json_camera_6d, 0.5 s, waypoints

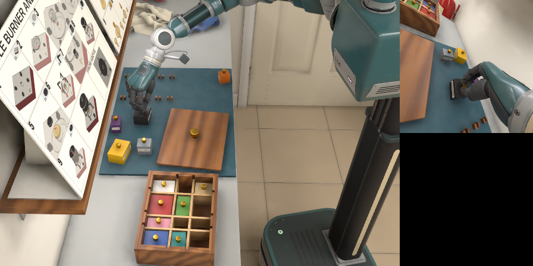R -182 -84 1490, -11 82 56, -56 42 -72, 4, tips 15 38 124, 24 56 125, 6 57 126, -10 40 61, -20 38 57. Base. Camera 1043, 0 -72 -70
{"arm": {"position": [-0.182, -0.084, 1.490], "rotation": [0.823, 0.390, -0.413, -0.558, 0.421, -0.715], "gripper": 0.004, "thumb": [0.015, 0.038, 0.124], "index": [0.024, 0.056, 0.125], "middle": [0.006, 0.057, 0.126], "ring": [-0.010, 0.040, 0.061], "little": [-0.020, 0.038, 0.057]}, "base": [0.000, 0.000, 0.000]}

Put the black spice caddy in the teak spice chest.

{"arm": {"position": [-0.153, -0.079, 1.398], "rotation": [0.814, 0.403, -0.417, -0.569, 0.415, -0.710], "gripper": 0.000, "thumb": [0.016, 0.051, 0.119], "index": [0.023, 0.050, 0.123], "middle": [0.006, 0.051, 0.123], "ring": [-0.010, 0.041, 0.061], "little": [-0.020, 0.038, 0.056]}, "base": [0.000, 0.000, -0.001]}
